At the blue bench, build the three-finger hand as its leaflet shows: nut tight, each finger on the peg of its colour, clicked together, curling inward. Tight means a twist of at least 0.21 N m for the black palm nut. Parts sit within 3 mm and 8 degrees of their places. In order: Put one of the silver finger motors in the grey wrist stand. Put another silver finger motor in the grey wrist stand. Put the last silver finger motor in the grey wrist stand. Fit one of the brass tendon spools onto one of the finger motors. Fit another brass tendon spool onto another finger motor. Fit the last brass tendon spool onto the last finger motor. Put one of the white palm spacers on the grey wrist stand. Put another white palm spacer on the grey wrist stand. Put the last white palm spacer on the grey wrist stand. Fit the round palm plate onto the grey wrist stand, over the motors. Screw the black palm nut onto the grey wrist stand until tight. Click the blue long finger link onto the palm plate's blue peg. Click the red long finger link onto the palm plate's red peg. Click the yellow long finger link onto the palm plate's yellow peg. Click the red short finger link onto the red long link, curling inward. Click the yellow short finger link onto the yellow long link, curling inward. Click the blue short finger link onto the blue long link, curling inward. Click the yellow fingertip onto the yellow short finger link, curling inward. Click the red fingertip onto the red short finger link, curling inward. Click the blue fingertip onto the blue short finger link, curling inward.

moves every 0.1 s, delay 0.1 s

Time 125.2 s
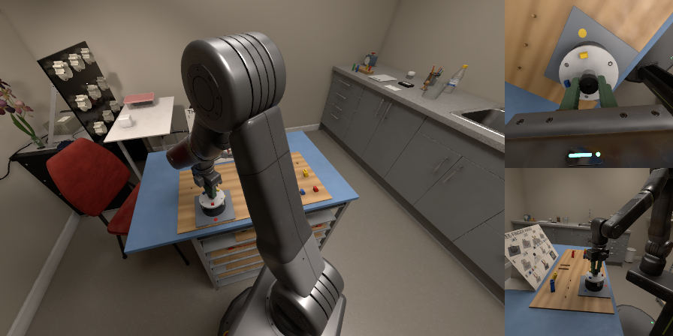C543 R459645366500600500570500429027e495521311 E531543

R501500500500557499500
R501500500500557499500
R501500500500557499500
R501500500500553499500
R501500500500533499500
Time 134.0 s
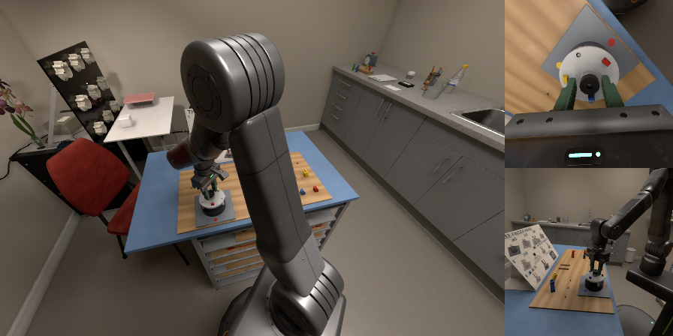C543 R459646366500600500453500412039e495521311 E531543

R501499499500453500500
R501500499500442500500
R501500500500440500500
R501499500500440500500
R501499499499441500500
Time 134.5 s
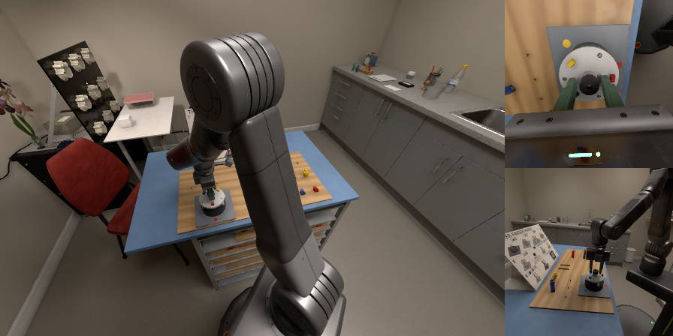C543 R459646366501600500541500409039e495521311 E531543

R501499499499441500500
R500500500499440500500
R500500500500440500500
R501500500500441501500
R501499499499441500500
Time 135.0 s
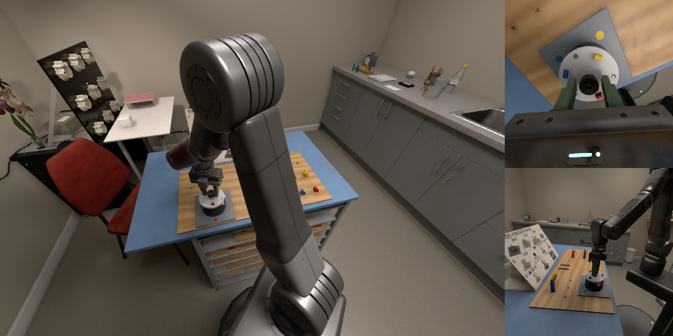C543 R459646366501600500600499496039e495521311 E531543

R501499500499440500500
R501500500500440500500
R501500500500440500500
R501499499500440500500
R501499499499441500500
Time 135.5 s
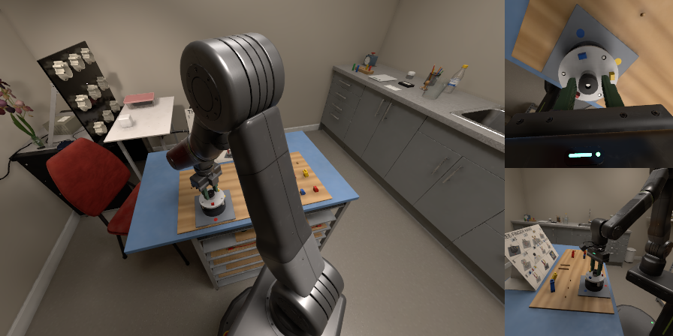C543 R459645366501600500548500588039e495521311 E531543

R501499499499441500500
R501500500500440500500
R501500500500440501500
R501499500500441500500
R501499500500441500500
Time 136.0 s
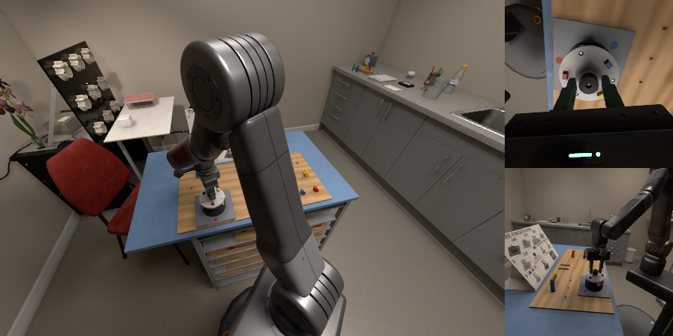C543 R459645366500600500444500583039e495521311 E531543

R500500499500440500500
R501500499499440500500
R501499500499440500500
R501499500500440500500
R501500500500445501500
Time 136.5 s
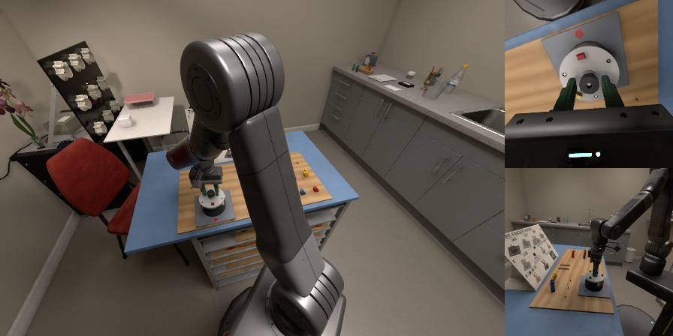C543 R459645366501600500401501486039e495521311 E531543

R501500499500465501500
R501499500500487500500
hold
hold
R501500499500500500462
hold
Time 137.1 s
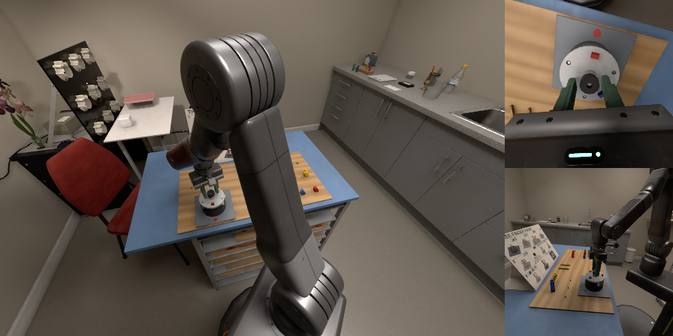C543 R459645366501600500415501447039e495521311 E531543

hold
hold
hold
hold
R501500500500505500500
R501500500500525500500
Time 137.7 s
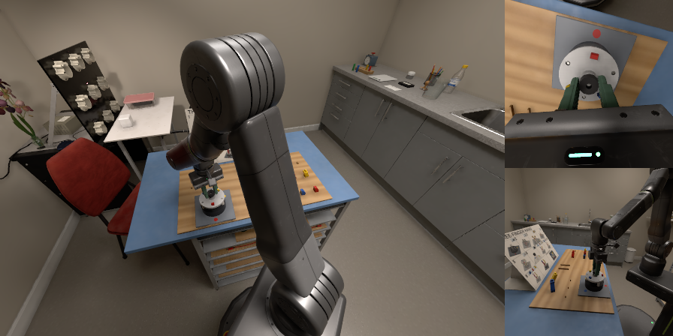C543 R459645366500600500416500446029e495521311 E531543

R501500500500547500500
R501500500500557500500
R501500500501559500500
R501500500501560500500
R501500500501560500500
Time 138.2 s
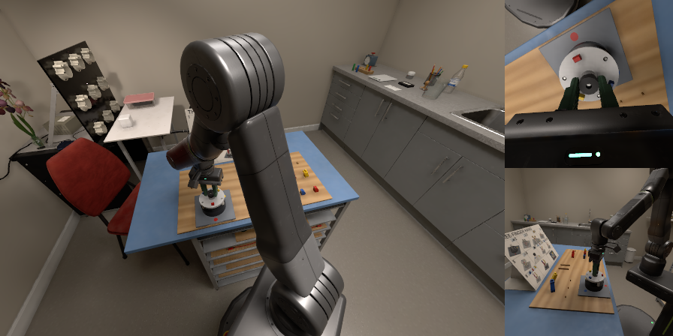C543 R459645366500600500403500523029e495521311 E531543

R501500500500559500500
R501500500501559500500
R502500500501560500500
R502500500500560500500
R502500500500560500500
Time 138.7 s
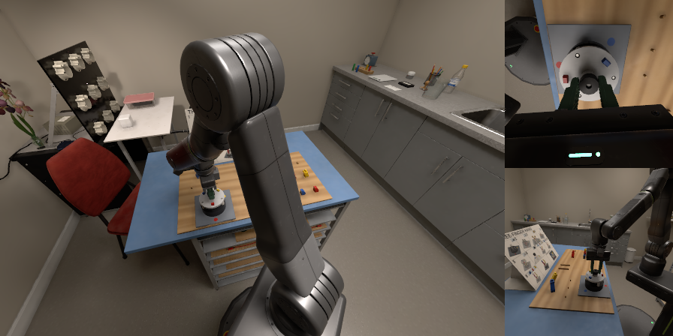C543 R459646366500600500477500597029e495521311 E531543

R501500500501560500500
R501500500501559499500
R501500500501559499500
R502500500501560500500
R502500500501560500500
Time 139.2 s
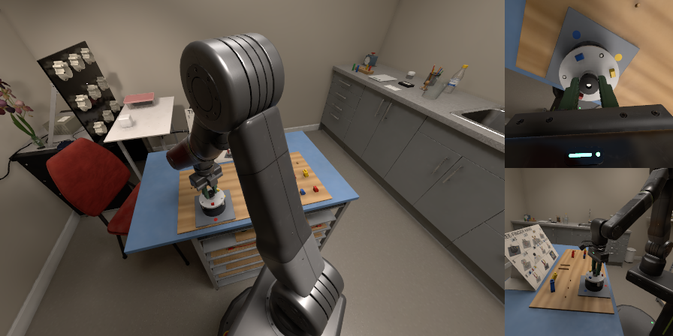C543 R459646366500600500577500564029e495521311 E531543

R502500500500559500500
R501500500500559500500
R501500500500560499500
R501500500500560499500
R501500500501560499500
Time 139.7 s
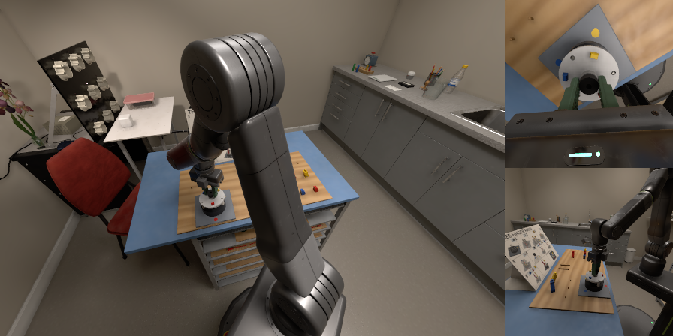C543 R459646366500600500592500460029e495521311 E531543

R501500500501560499500
R501500500500559500500
R501500500500559500500
R501500500501560500500
R501500500501556500500
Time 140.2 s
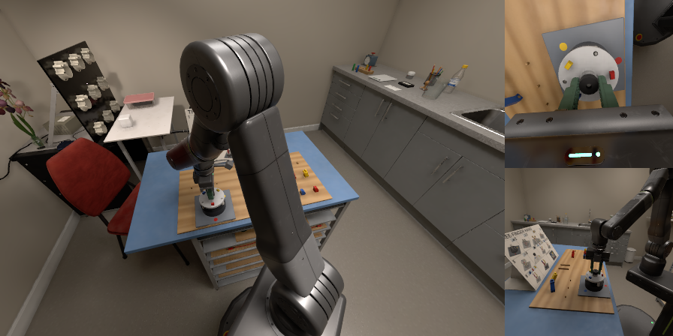C543 R459646366500600500506500400029e494521311 E531543

R501499500501535500500
R501499500501513500500
hold
hold
R501499500501500500510
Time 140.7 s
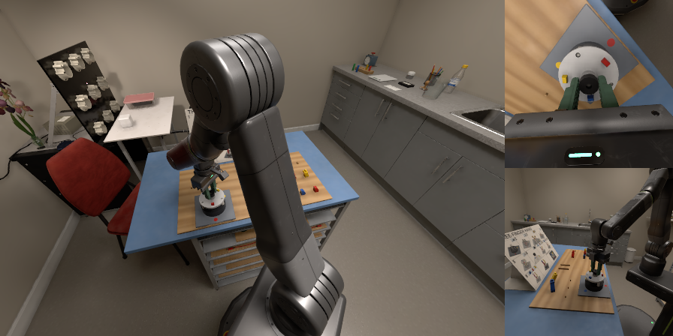C543 R459646365500600500453500411029e495521311 E531543

hold
hold
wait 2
R501500500
R501500500500496500500
R501500500500475500500
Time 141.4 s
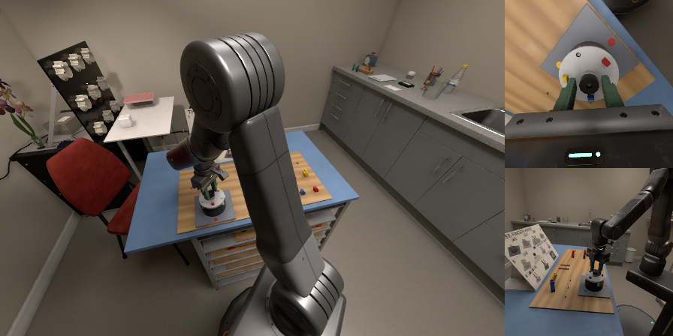C543 R459646366500600500453500411039e495521311 E531543

R501500500499453500500
R501500499499443500500
R501499499500441500500
R501499499500440500500
R501499500500440500500
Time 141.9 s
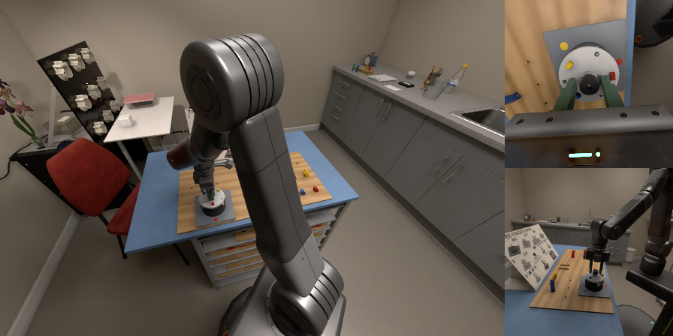C543 R459646366500600500530500405039e495521311 E531543

R501500500499440500500
R501500500499440500500
R501500500499441500500
R501499500500441500500
R501499499500440500500
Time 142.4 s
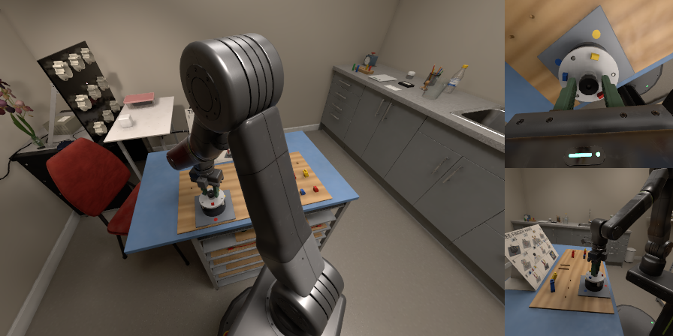C543 R459646366501600500599499485039e494521311 E531543

R501499499499440500500
R501500500499441500500
R500500500500441501500
R501499499500440501500
R501499499500440500500
